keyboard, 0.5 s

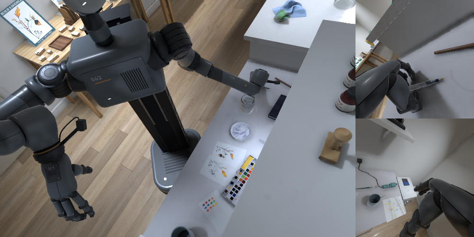R -369 538 154, 0 100 0, 17 0 -98, 96, tips 17 -13 122, 29 106 123, 6 107 125, -18 107 121. L 227 1050 839, -7 100 3, -14 2 -99, 15, tips 17 -24 108, 26 -68 109, 6 -44 75, -13 -40 66. Base. Camera 1796, -19 82 54, 98 22 0

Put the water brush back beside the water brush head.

L> a42 r67 s1 z44 thumb 0 27 16 index 2 -28 17
